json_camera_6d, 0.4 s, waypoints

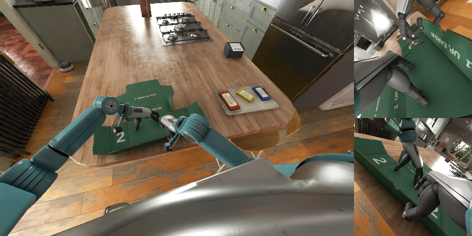R -50 68 568, -20 58 79, -49 -76 42, 28, tips 17 18 106, 16 77 107, 6 44 75. L -149 31 639, 2 55 83, -88 40 -24, 96, tips 14 9 124, 21 -103 125, 3 -105 126. Base. Head -18 55. Camera 1475, 0 -58 -82
{"right": {"position": [-0.050, 0.068, 0.568], "rotation": [-0.846, 0.303, -0.438, -0.492, -0.760, 0.425], "gripper": 0.028, "thumb": [0.017, 0.018, 0.106], "index": [0.016, 0.077, 0.107], "middle": [0.006, 0.044, 0.075]}, "left": {"position": [-0.149, 0.031, 0.639], "rotation": [0.467, 0.730, -0.499, -0.884, 0.399, -0.243], "gripper": 0.096, "thumb": [0.014, 0.009, 0.124], "index": [0.021, -0.103, 0.125], "middle": [0.003, -0.105, 0.126]}, "base": [0.000, 0.000, 0.000], "head": [-0.316, 0.959]}

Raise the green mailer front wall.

{"right": {"position": [-0.054, 0.026, 0.611], "rotation": [-0.928, 0.294, -0.228, -0.369, -0.806, 0.464], "gripper": 0.026, "thumb": [0.015, 0.019, 0.106], "index": [0.016, 0.077, 0.107], "middle": [0.006, 0.044, 0.075]}, "left": {"position": [-0.150, 0.045, 0.650], "rotation": [0.462, 0.720, -0.518, -0.887, 0.367, -0.281], "gripper": 0.096, "thumb": [0.020, 0.011, 0.124], "index": [0.022, -0.105, 0.125], "middle": [0.005, -0.107, 0.127]}, "base": [0.000, 0.000, 0.000], "head": [-0.315, 0.959]}
